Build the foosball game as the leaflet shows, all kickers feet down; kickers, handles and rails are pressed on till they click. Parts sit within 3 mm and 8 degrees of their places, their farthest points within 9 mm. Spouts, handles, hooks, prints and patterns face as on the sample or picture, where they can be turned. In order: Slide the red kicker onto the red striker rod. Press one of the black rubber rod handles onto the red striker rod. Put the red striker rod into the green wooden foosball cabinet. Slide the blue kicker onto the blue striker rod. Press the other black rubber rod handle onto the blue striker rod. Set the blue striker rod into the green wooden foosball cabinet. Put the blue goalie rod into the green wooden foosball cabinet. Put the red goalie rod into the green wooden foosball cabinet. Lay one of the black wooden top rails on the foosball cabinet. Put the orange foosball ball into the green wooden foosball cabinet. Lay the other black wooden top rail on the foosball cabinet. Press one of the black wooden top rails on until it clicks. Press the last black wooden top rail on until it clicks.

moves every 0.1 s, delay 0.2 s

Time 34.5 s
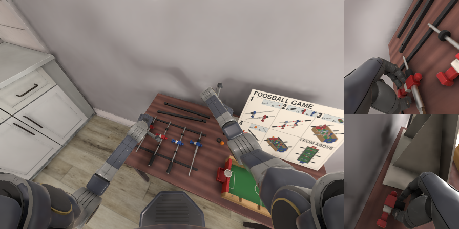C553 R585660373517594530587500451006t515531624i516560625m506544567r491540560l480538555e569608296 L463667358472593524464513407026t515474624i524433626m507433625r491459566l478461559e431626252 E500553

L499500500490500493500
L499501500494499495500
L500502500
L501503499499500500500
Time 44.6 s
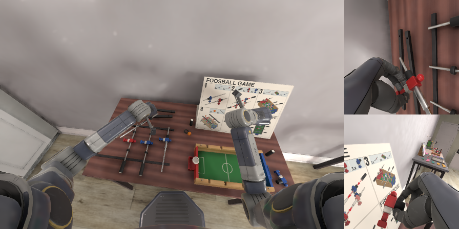C553 R604622346531583547592462505006t515531624i516560625m506544567r491540560l480538555e576627252 L465645359444578528430474433008t515465623i524441625m506443624r490459559l480462554e415608281 E500553

R482490505496486489500 L502496499501513513500
R481490505496486489500 L503496499501512512500
R480490505497487489500 L502497499501512512500
R480489505496487488500 L501498499500513513500
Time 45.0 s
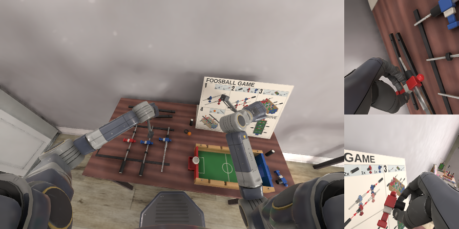C553 R597618349535579550581448526006t515531624i516560625m506544567r491540560l480538555e573628249 L466643360436566540425460448008t515465623i524441625m506443624r490459559l480462554e414603285 E500553

R478490504496486488500 L501497499500513513500
R477490504496486489500 L502498498501513513500
R477490503495487489500e502499499 L502498498501513513500
R476490503495487489500 L501498499501513513500
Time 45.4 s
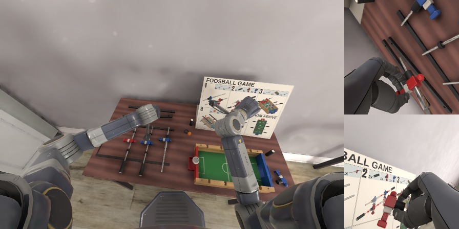C553 R587613352539576552563437545006t515531624i516560625m506544567r491540560l480538555e570629246 L467641360434553553425445462008t515465623i524441625m506443624r490459559l480462554e413599289 E500553

R475491504495487489500 L501498499501513513500
R474491503495487489500 L501499499500512513500
R473491503496487488500 L501499499500512513500
R473491502496486488500 L501499499501513513500
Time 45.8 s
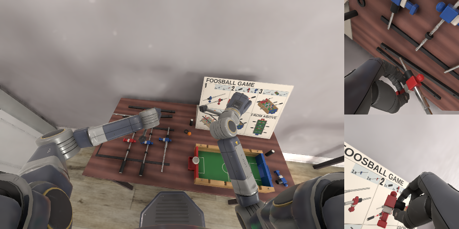C553 R576609354541573554541432561006t515531624i516560625m506544567r491540560l480538555e571629246 L467641361437539567432431476008t515465623i524441625m506443624r490459559l480462554e413595292 E500553

R472490502495486489500e514497510 L501499499501513513500e498487508
R471491502495487489500e519495516 L500500499501513513500
R471492502496487489500e517494517 L500500499501513513500
R470492501496486489500e516494517 L500500499500513513500
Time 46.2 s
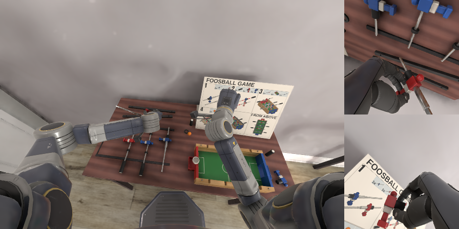C553 R564605356543570558515432571006t515531624i516560625m506544567r491540560l480538555e574628248 L468640361445526579444418487008t515465623i524441625m506443624r490459559l480462554e412590296 E500553

R469491501496486489500e515493520 L500500499500512513500
R469491501497486489500e513492522 L500500499501512513500
R468492501497486489500e512491523 L500500500501513513500
R467493500497486489500e510490525 L500501500500513513500
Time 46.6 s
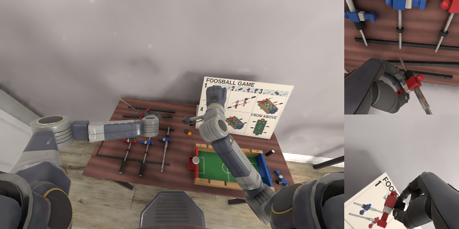C553 R550601357542566563487436576006t515531624i516560625m506544567r491540560l480538555e581625256 L468640361457515589460408497008t515465623i524441625m506443624r490459559l480462554e412585298 E500553

R467492500498486489500e509488526 L500501499500513513500
R467492501498486489500 L500501499501513513500
R467493501498486489500 L499501500501513513500
R466493500499485490500 L499502500501512512500
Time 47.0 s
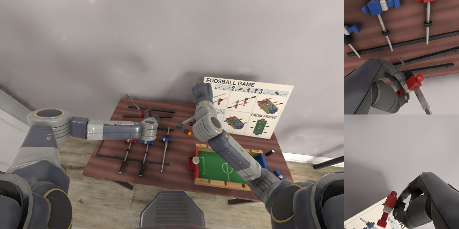C553 R536598357539561569461443572006t515531624i516560625m506544567r491540560l480538555e585621267 L469640362474508596479402502008t515465623i524441625m506443624r490459559l480462554e412580301 E500553

R465493500500485490500 L500503500501512512500
R465493500500485489500e502483528 L500506500500511511500
R465493500500485489500e501481529 L500509500500508509500
R465494500500485490500e499481527 L500512499500505506500
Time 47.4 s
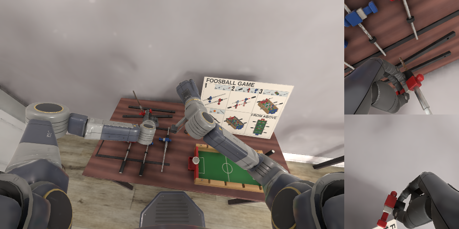C553 R520595358532556576437453562006t515531624i516560625m506544567r491540560l480538555e586615278 L470642363491503600499400503008t515465623i524441625m506443624r490459559l480462554e412576303 E500553

R465494500501485491500e497481525 L500513499500503503500
R465494500502485490500 L500511499
R465494500502485490500 L500508499
R465495500502485491500
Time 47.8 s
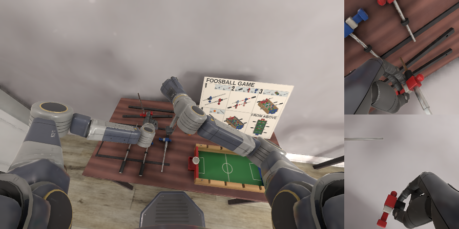C553 R504592359523551583418464545006t515531624i516560625m506544567r491540560l480538555e585606291 L470647363499503600507400503008t515465623i524441625m506443624r490459559l480462554e414576303 E500553

R468495500502485491500
R481496500501491495500
R494498499500497499500
hold
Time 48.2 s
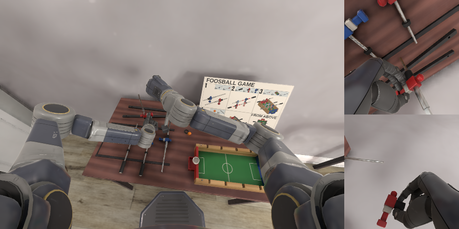C553 R489590360511546588406476524006t515531624i516560625m506544567r491540560l480538555e581598300 L470649363498503600507400503008t515465623i524441625m506443624r490459559l480462554e415577303 E500553

hold
hold
hold
hold
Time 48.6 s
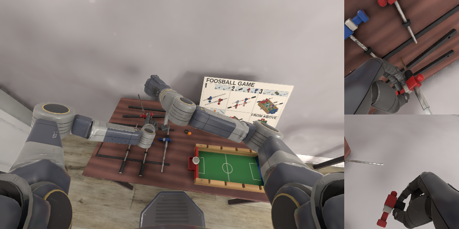C553 R488590360510546588406476524006t515531624i516560625m506544567r491540560l480538555e581597301 L470649363498503600507400503008t515465623i524441625m506443624r490459559l480462554e414577303 E500553

R501499499
hold
R501499499
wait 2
R486498500502493496500
R470496501503487492500e493476519
R465496501503485490500
R466496502503485490500
